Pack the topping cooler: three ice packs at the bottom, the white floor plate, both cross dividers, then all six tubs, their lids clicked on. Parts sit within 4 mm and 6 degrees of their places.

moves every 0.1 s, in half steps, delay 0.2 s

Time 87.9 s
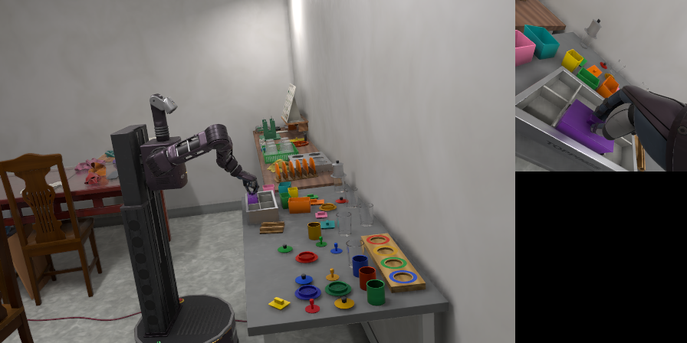C515 R476660767506600501600494495007t512528605i520547606m505549605r491536547l481536543e450580711

Rt503516495
Rt501508498i499495499m500497499
R500498502t500499500i500501500m500501500
Rt500498500i500502500m500502500
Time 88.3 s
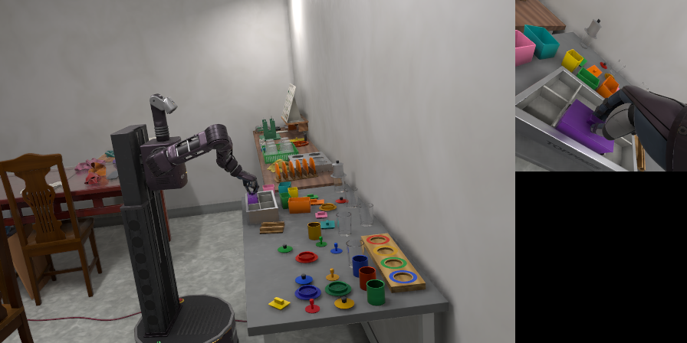C515 R476660767506600501600494495007t512528605i520547606m505549606r491536547l481536543e450580711

R500496502t500496500i500506500m500504500
R500484500t500491499i500513499m500510499r500499502l500499502
R502472496t501493499i499510499m500507500r500499503
R512468479500502500500t501497500i499505499r500498506l501498504
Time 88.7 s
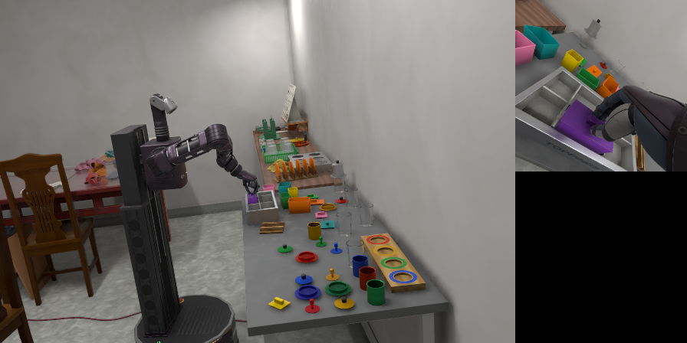C515 R476659767506600501600494495014t512525605i520551607m505552606r491536547l481536543e450580711

R523474458500504500500t501500500m500501500r500500504l500499502
R533492436500506502500t500501500r500500502l501498503e474494448
R540508427500506502500r500500502l501499503
R540514431500506500500e479528440
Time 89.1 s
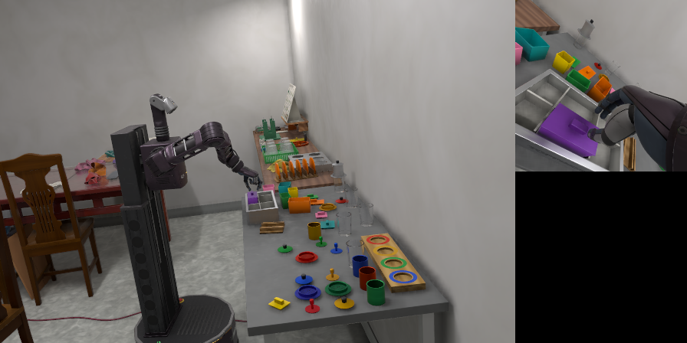C515 R480654760506600501600494493026t513520605i520559606m505558605r491535552l481534546e446576705

R533514442e482536446
R523508460498504500500r500500502l500500501e487530461
R514504475e492522475
R507502489e495518484
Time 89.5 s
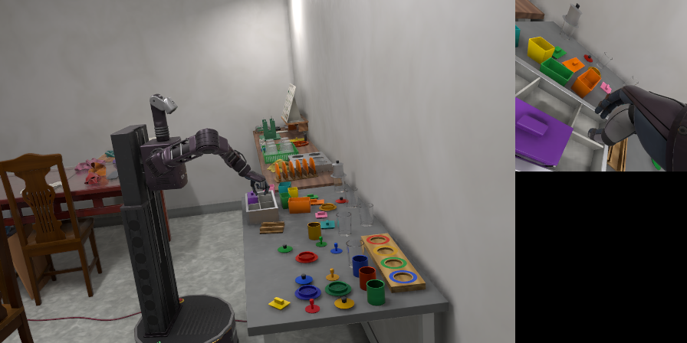C515 R487657747505600501599495490026t512520605i520559606m505558605r491534554l482533549e441580694

Re497514488
hold
hold
B501500501
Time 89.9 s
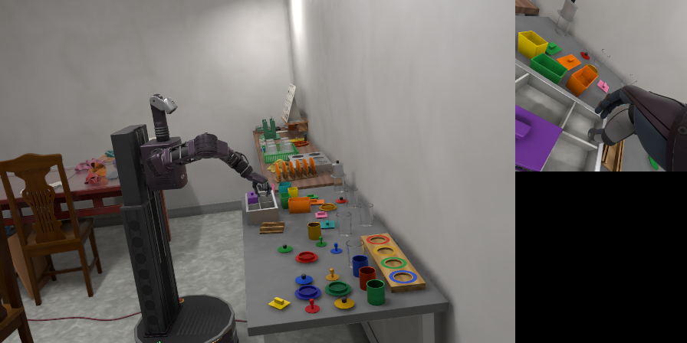C515 R489657744505600500599495489026t512520605i520559606m505558605r491534555l482532550e440584690

B507501511
B518502529
B529503544
B533504550
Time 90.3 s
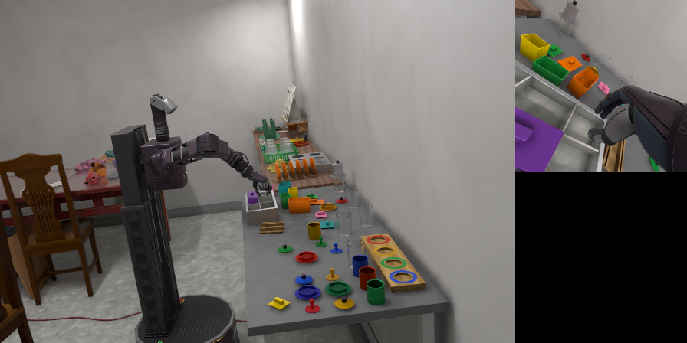C515 R490657747506600501599494491026t512520605i520559606m505558605r491534555l482532550e442585690

B528503544
B517502528
hold
hold
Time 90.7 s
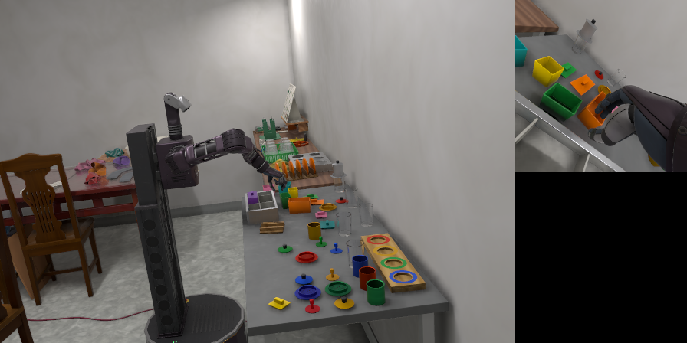C515 R508658764504600501600496504026t512520605i520559606m505558605r491534555l482532550e466585702

hold
hold
hold
hold
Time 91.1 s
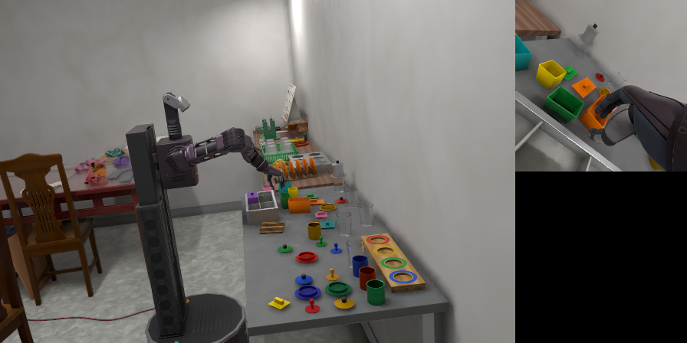C515 R507657764505600501600495505026t512520605i520559606m505558605r491534555l482532550e468584703

hold
hold
R511502483500502500500
R529504462500504500500e492502477
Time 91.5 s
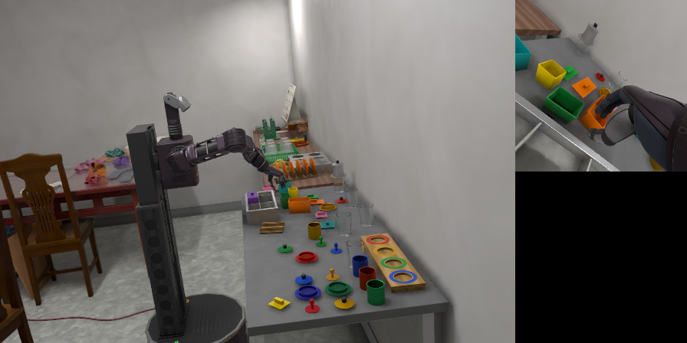C515 R507657765505600501600495505026t512520605i520559606m505558605r491534555l482532550e468585703

R549508436500506500500e483514457
R562510421500508500500e478530446
R569514411498508500500e478534452
R571512409498508500500e481530462
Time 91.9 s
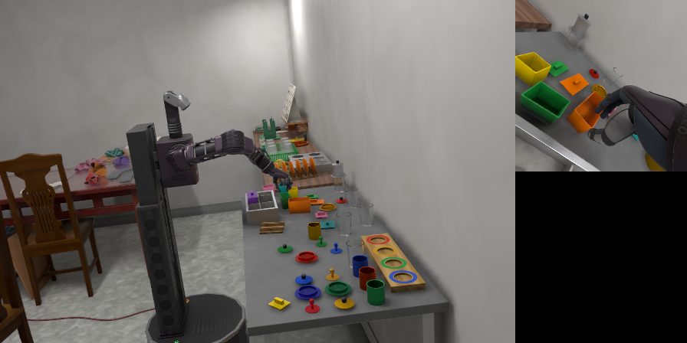C515 R515659755505600501600495502026t512520605i520559606m505558605r491534555l482532550e466585698

R571514407498508500500e483534467
R569514409500510500500e490528479
R571516407500510500500e497518492
R571516409500508500500
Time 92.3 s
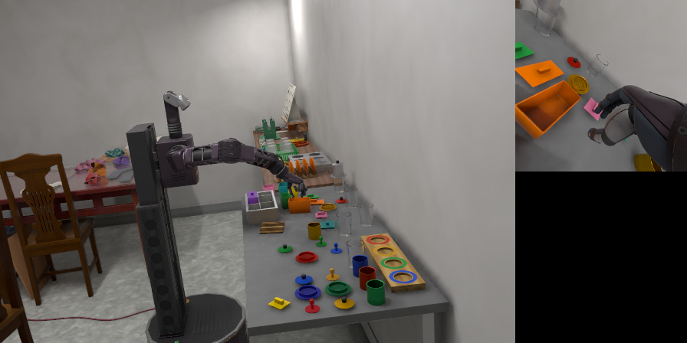C515 R529662736504600500600496496026t512520605i520559606m505558605r491534555l482532550e463592690

R571516411498508500500
R569518411498510500500
R563524419498508498500
R554530430500506498500
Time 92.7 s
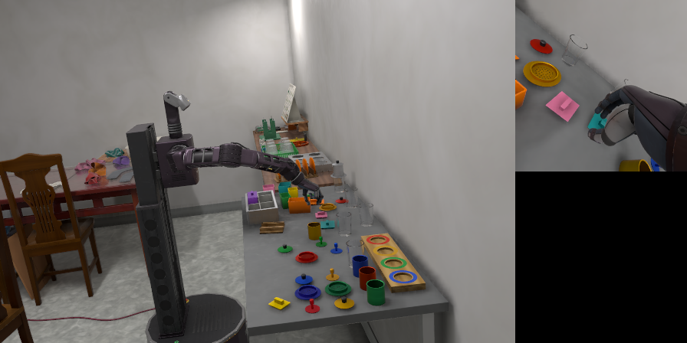C515 R544665717503600500599497490026t512520605i520559606m505558605r491534555l482532550e463597690

R536538455
R518540479500504500500
R504530496498502500500
R500516502
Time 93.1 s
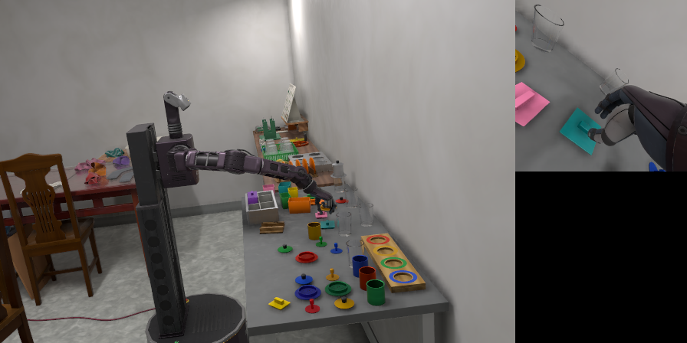C515 R554672704503600500599497486026t512520605i520559606m505558605r491534555l482532550e467605694

hold
hold
hold
hold
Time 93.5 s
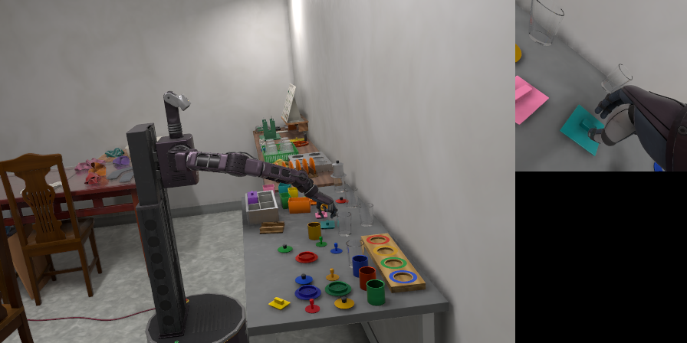C515 R554676704503600499599497485026t512520605i520559606m505558605r491534555l482532550e468608696

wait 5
R498512502
R496526502500500498500t500505500i500494500m500495500
R496532502
R498524502t500505500i500494500m500495500
R498514502t500504500i500494500m500495500
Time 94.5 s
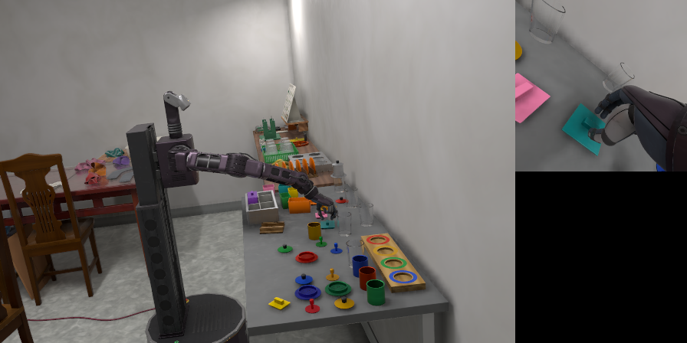C515 R554678704503600499599497485024t512521605i520557606m505557605r491534555l482532550e468610696

Rt500504500i500494500m500495500
Rt500505500i500494500m500495500
Rt500501500m500495500
Rt500503499i500497499m500499499
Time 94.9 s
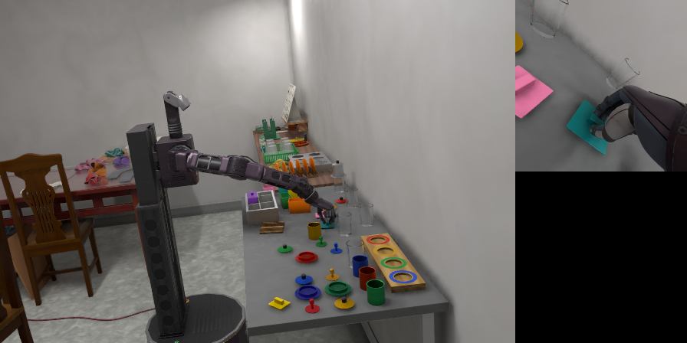C515 R554682704504600499599496485011t513527605i520550606m505551605r491534555l482532550e468612697

Rt501509497i499495498m500497498r500500499l500501499
R498496502t502515495i499494497m500496497r500500498l501500498
R498490502t502515495i499493497m500494497e504488502
R498470502r500500498l501500498e502478496
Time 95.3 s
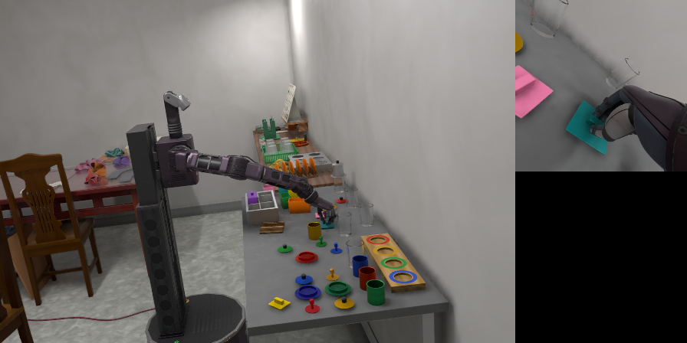C515 R554682704504600499599496485009t512527605i520548606m505549605r491534555l482533550e468612697

R498448506500500500500i498492497r500500498l501500498
R493426517r500500498
R487414535r500500498l500500498
R479430567
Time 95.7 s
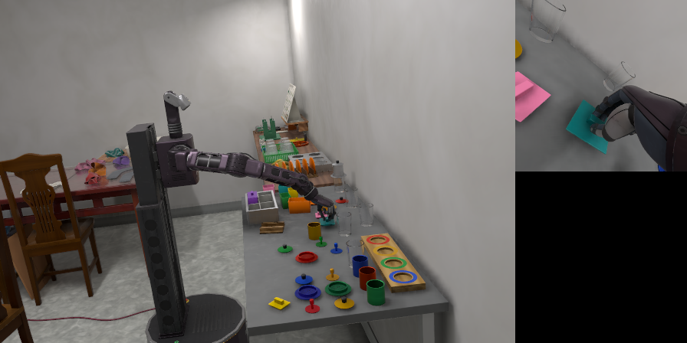C515 R554677704504600499599496485007t513528604i521547605m506549605r491534553l483533547e468608696

R471456592r500500498l500500498e501454508
R468478608500502500500e510462523
R465486614r500501498l500501499
R465492612
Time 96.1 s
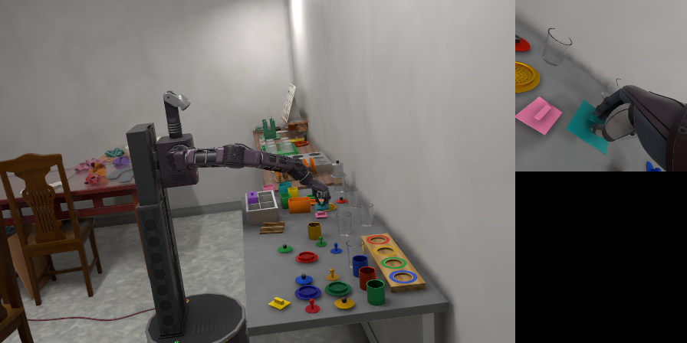C515 R550663716504600499599496485007t513528604i520548605m506549605r492534550l482533545e467598695

R465494614
R465496612500502502500r500501498l500501499e522488550
R463496615e525488560
R463496613500502500500e523490562
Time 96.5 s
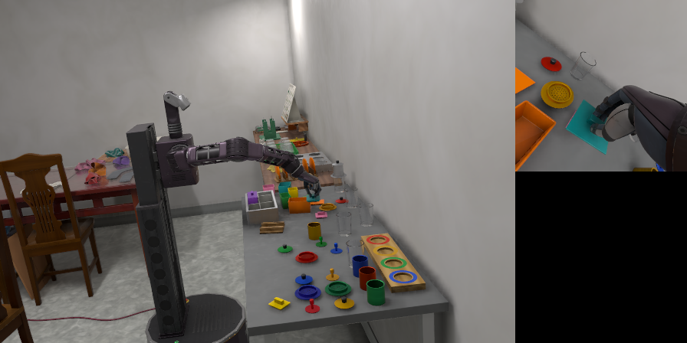C515 R544661738504600499599496484007t513528604i520548605m506549605r492535549l482534544e470594702

R465496614e523498566
R465498612e520498572
R465500614e520502580
R465500612500502500500e516502583
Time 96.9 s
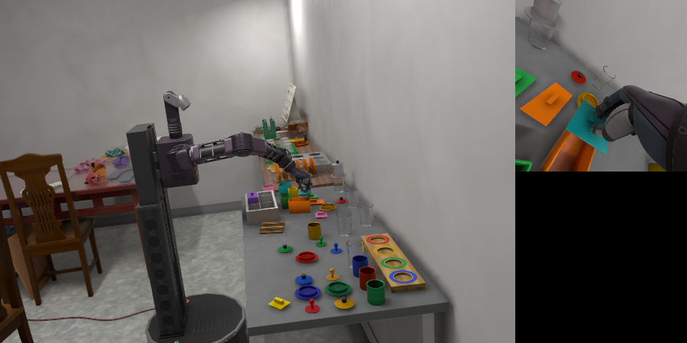C515 R537661761504600499598496483007t513528604i520548605m506549605r492536547l482534543e475592714

R465500614e511504587
R465502614e507508593
R465502614
R465502612500502500500
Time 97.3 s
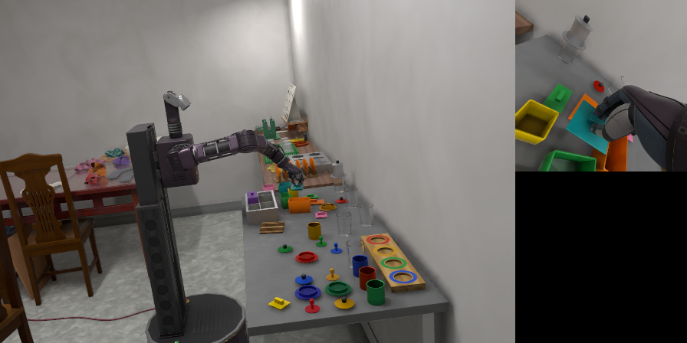C515 R530661784504600499598496482007t513528604i520548605m506549605r492536547l482534543e478592731

R463504611e493538588
R465506610e489556583
R468506600e486564577
R474504580
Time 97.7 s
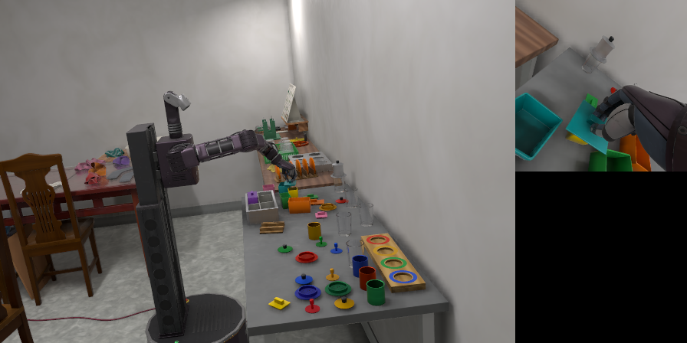C515 R523662807503600499598497481007t513528604i520548605m506549605r492536547l482534543e478597750

R479504561
R487502537500502498500
R493500517
R498498506
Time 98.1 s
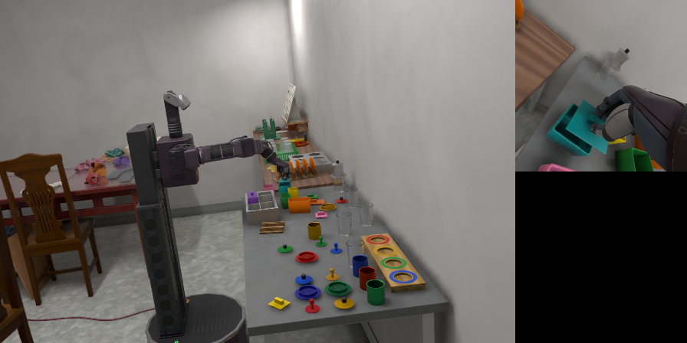C515 R518663824503600499598497481007t513528604i520548605m506549605r492536547l482534543e474606765

hold
hold
R498500500
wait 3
Rt503514495l500501500
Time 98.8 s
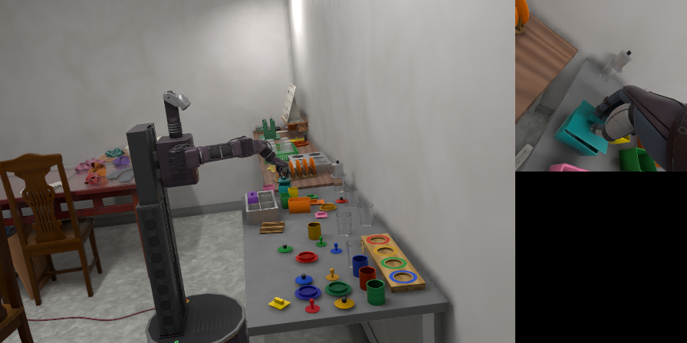C515 R518663827504600499598496480007t513528604i520548605m506549605r492536547l482534543e473606767

R498500498
hold
hold
hold
R498506498502504500500
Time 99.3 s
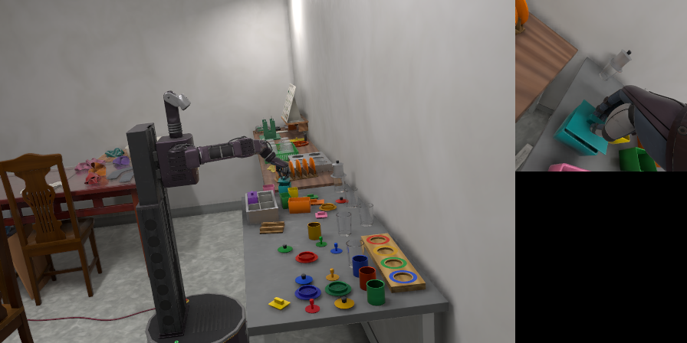C515 R518664826504600499598496480007t513528604i520548606m506549605r492536547l481535543e473606767

R500512496502506500500
R500518498502506500500
R498520500
R498522500
R498522500
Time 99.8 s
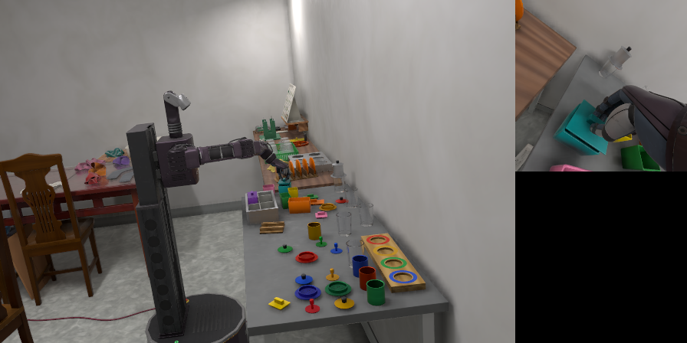C515 R518666826503600500597497477007t513528604i520548606m506549605r492536547l481535543e473608767

R498520500
R498524500e498526500
R500526502
R500524500t501513496
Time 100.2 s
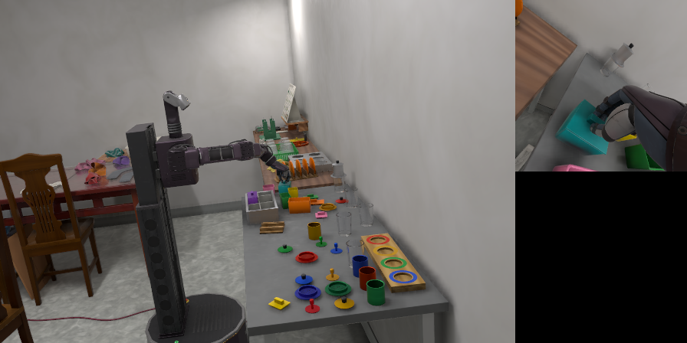C515 R518669826504600501597496476007t513529604i520548605m506549605r492536547l481535543e473610768

hold
hold
R500504500
R498482500e502472496
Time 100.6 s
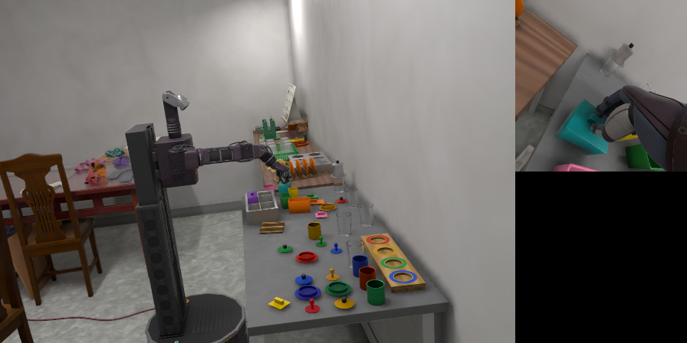C515 R518669826504600501597496476007t513529604i520548606m506549605r492536547l481535543e473612767

R496444496
R493410485e505410482
R483406459500496500500e512400455
R475420430500494500500e514406421
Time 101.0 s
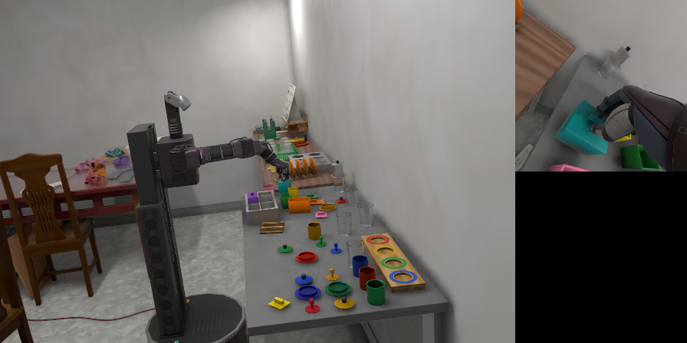C515 R518662825503600501597497477007t513528604i520548605m506549605r492536547l481535543e474607766

R471444405500492500500e514422397
R468466393500490500500e502424394
R467480389498490502500e488416401
R465484387498492502500e475414410
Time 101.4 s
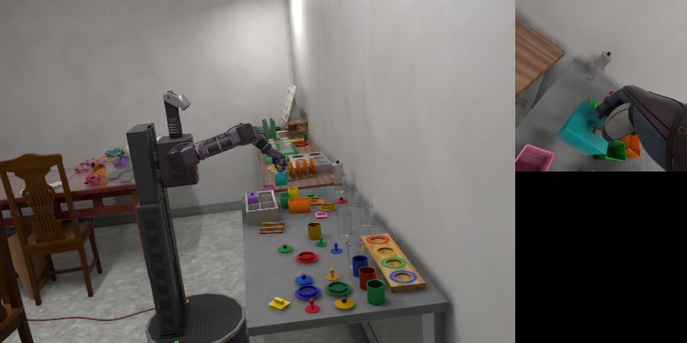C515 R513648811504600501598496481007t513528604i520548605m506549605r492536547l481535543e476588752

R465488389498492502500e473436404
R465494389500490502500e474464394
R465498389500490502500e473482388
R465500389498492502500e467492387
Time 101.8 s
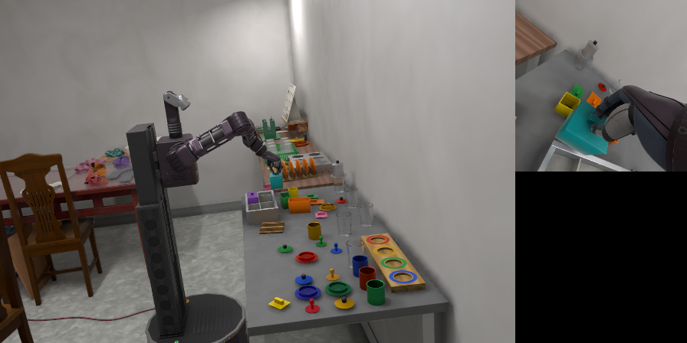C515 R506645788504600501599496488007t513528604i520548605m506549605r492536547l481535543e472573733

R464504391498492500500
R466508391498490500500
R468510397498490500500t502515496
R469514403498492502500
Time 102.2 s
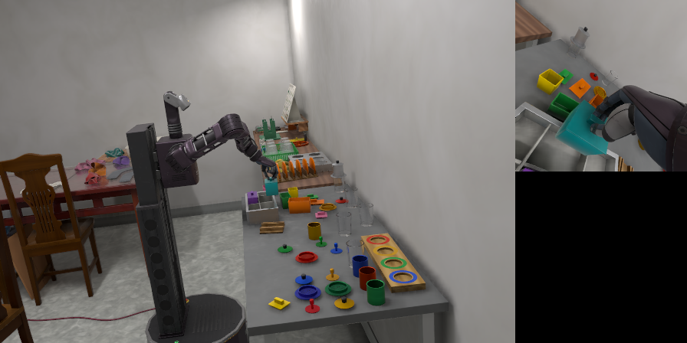C515 R499646765504600501600496494007t513528604i520548605m506549605r492536547l481535543e466571709

R474512424500494502500e445540409
R480508442500496500500e453544428
R489506467e470528453
R495502484498498500500e484514479
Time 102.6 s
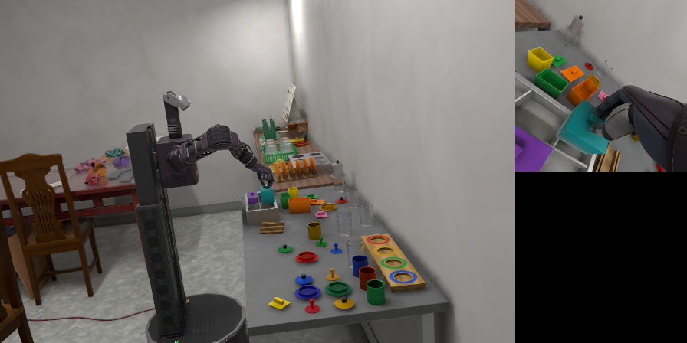C515 R494648746503600501600497500007t513528605i520548606m506549605r492536547l481535543e454577687

hold
hold
R498500502
hold
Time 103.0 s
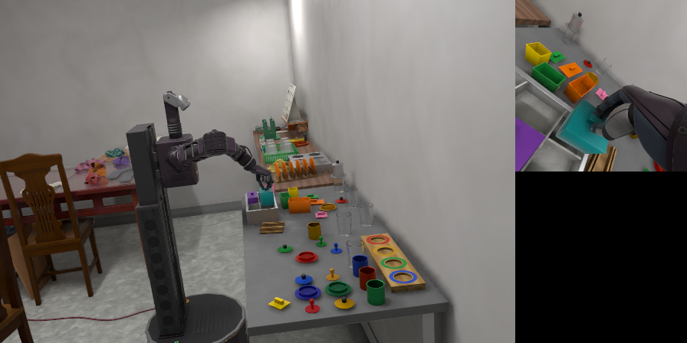C515 R493649743503600501600497501007t513528605i520548606m506549605r492536547l481535543e450581681

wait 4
R500500504
hold
Rt503515495i499493498
R500498502
hold
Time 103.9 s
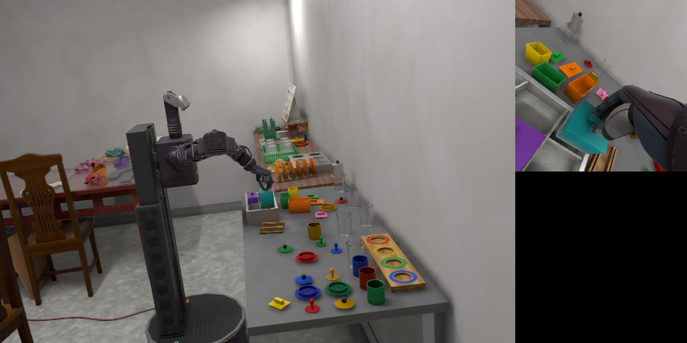C515 R493649743503600500600497501007t513528605i520548606m506549605r492536547l481535543e450581681

hold
hold
R500500502502502502500
R500504502
R500518502502500502500
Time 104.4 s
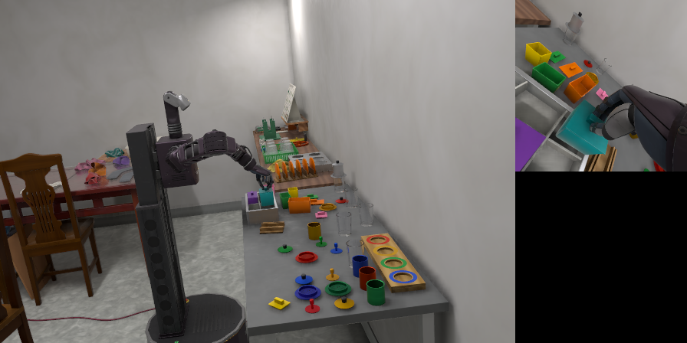C515 R493649743503600501600497501007t514529605i521548606m506549605r492536547l481535543e450581681

R498530502e508528497
R498536502e510540497
R498538502e510536497
R500532502e508526501
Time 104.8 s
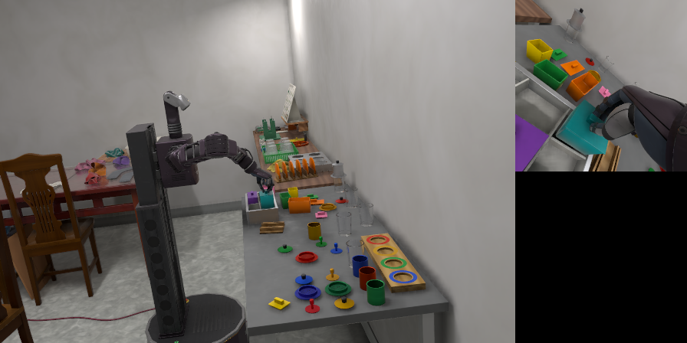C515 R493653743502600502600498500007t514529605i521548606m506549605r492536547l481535543e451584681

R500524502
R498514502
hold
hold
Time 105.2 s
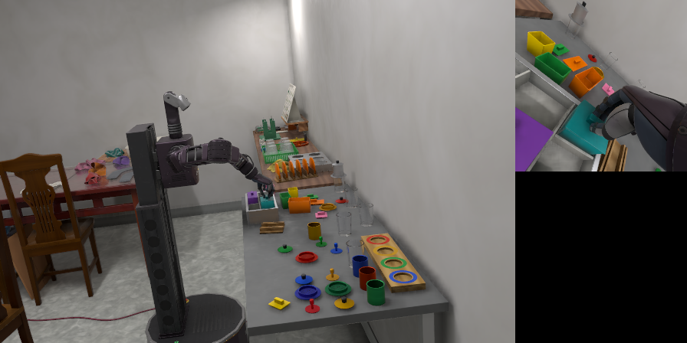C515 R493660743502600502600498500007t514529605i521548606m506549605r492536547l481535543e453589681

Rt502515494i498492497m499494498
hold
hold
Rt501508498i499496499m500497499
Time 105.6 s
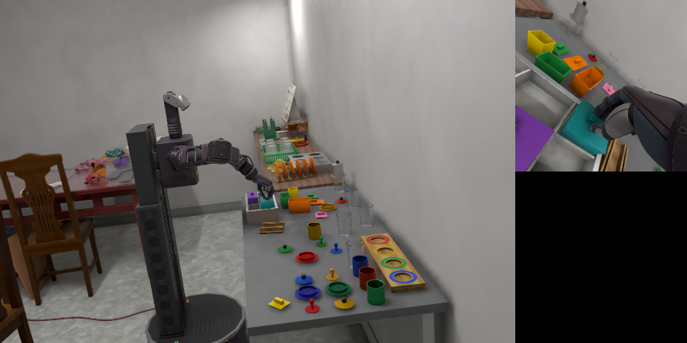C515 R493660743502600502600498500007t514529605i521548606m505549605r492536547l481535543e453590681

R500496502t500500501i501500500m501500500
Rt500498500i500502500m500502500
R498496502t500496500i500504500m500505500
R498482498t500492499i501512499m500510499r500500501l500500501
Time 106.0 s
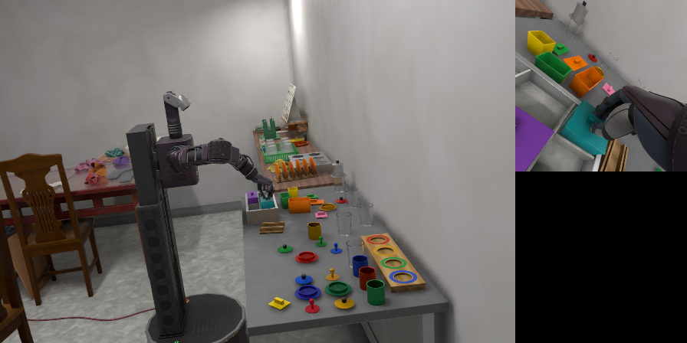C515 R493660743502600502600498500010t513527605i521549606m506550606r492536547l481535543e453590681

R499470488500498500500i499509499m500507499r500497503l501498504
R498476454500488500500t499496500i499505500m500504500r500498505l500499503e436520445
R496494421500480500500i499500500r500499503l501498504e400552418
R495512407500478500500r500500502l500499503e393562427
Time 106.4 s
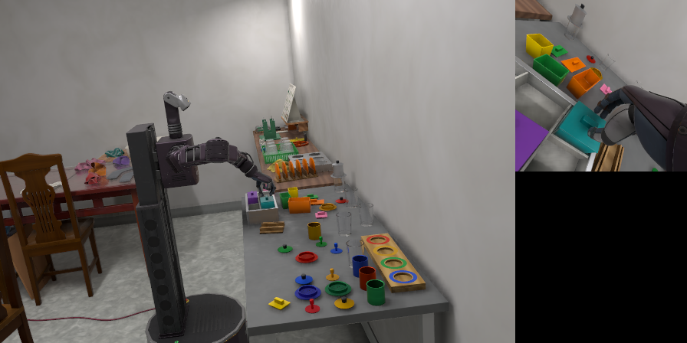C515 R493656741502600502600498502026t513520604i521559605m505558605r492534549l482534545e451588679

R498520418498480500500t500501500r500500502l501499503e408554447
R499518442498486500500
R499514462498490500500r500500502
R499508482r500500502l500500501
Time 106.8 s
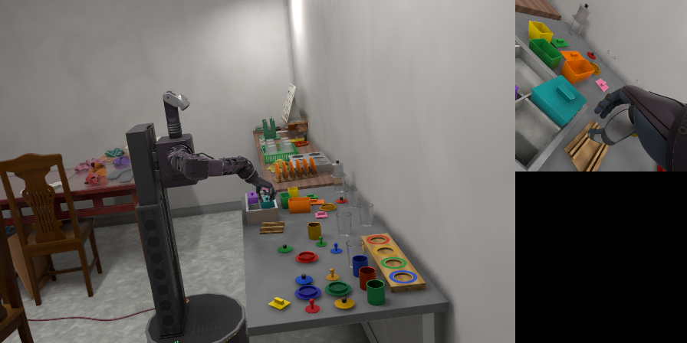C515 R493658723501600502599498516025t513520605i520558605m505558605r492534553l482533549e432599666

hold
R500500500
Rr500500501
hold
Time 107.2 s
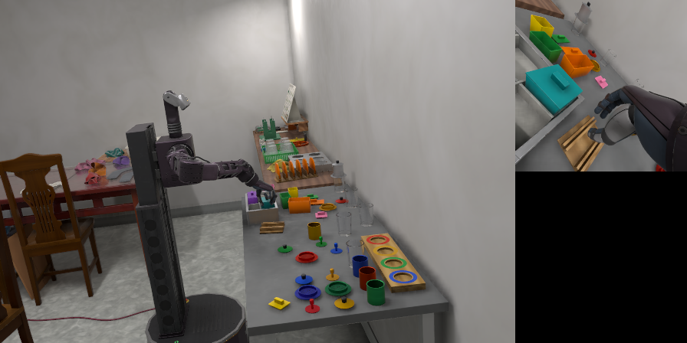C515 R492659719501600501598498519025t513520605i520558605m505558605r492534555l482533550e426601663

hold
B500498500
B500492500
B500484500
B500475500
B500466500
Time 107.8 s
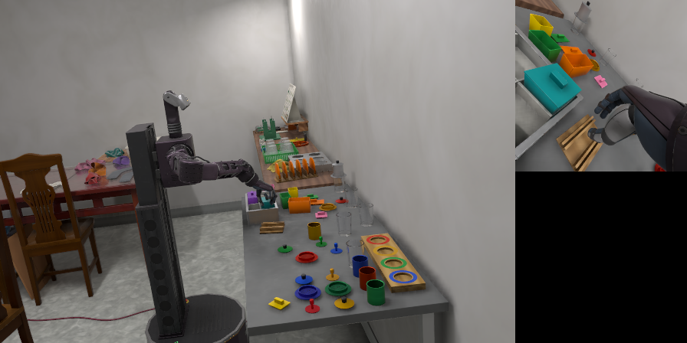C515 R493659718501600501598498519025t513520605i520558605m505558605r492533555l482533550e426601662

B500459500
B500453500
B500447500
B500443500
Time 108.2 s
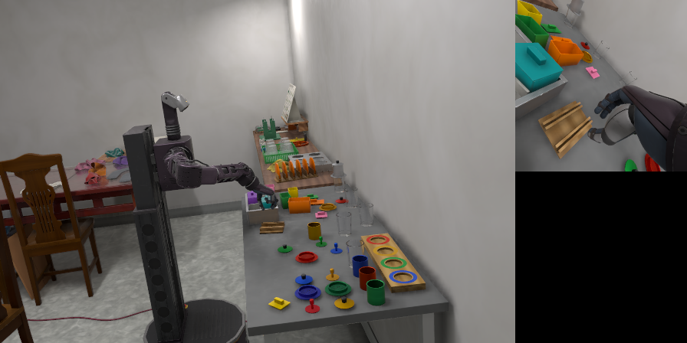C515 R493659702501600501598498519025t513520605i520558605m505558605r492533555l482533550e427601649

B500441500
B500440500
B500439500
B500439500
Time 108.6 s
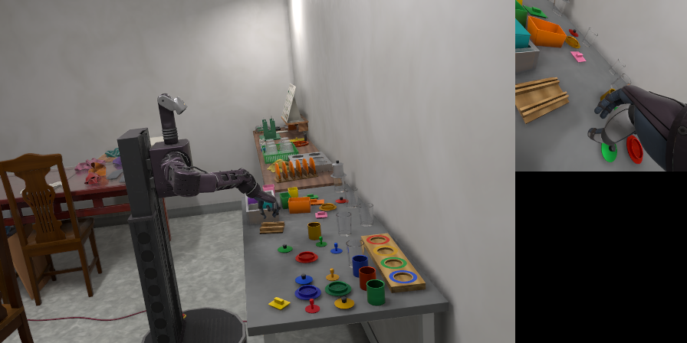C515 R494660678501600502598498519025t513520605i520558605m505558605r492533555l482533550e428601625

B500443500
B500447500
B500451500
B500457500
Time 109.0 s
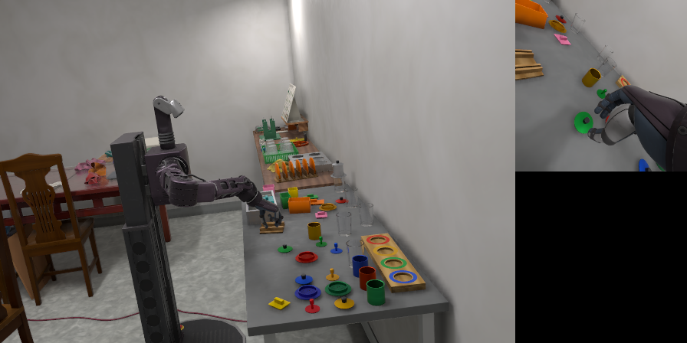C515 R495660652501600502598498519025t513520605i520558605m505558605r492533555l482533550e429601599

B500463500
B500471500
B500480500
B500489500
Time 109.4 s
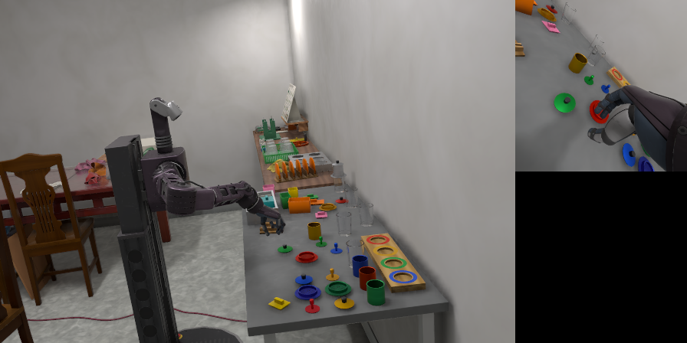C515 R496660634501600502598498519025t513520605i520558605m505558605r492533555l482533550e430601580

hold
hold
hold
hold
